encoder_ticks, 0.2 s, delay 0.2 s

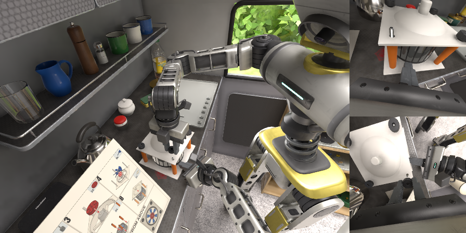R joints 78 27 -77 104 81 -100 -157, 413 -73 1016, 0 0 -100, -78 63 0, 24. L joints 48 27 -95 108 -4 -36 60, 379 -91 880, 48 -72 -50, -83 -55 -1, 0. Torso joints 478. Base. Camera 441 306 1491, -10 -74 -66, -98 20 -8
2931,2360,1175,3230,2969,913,266,24,2590,2354,965,3282,2007,1642,2729,0,478,0,0,2048

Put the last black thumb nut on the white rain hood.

2921,2361,1169,3226,2958,921,261,0,2593,2351,955,3269,2022,1638,2726,0,477,0,0,2048
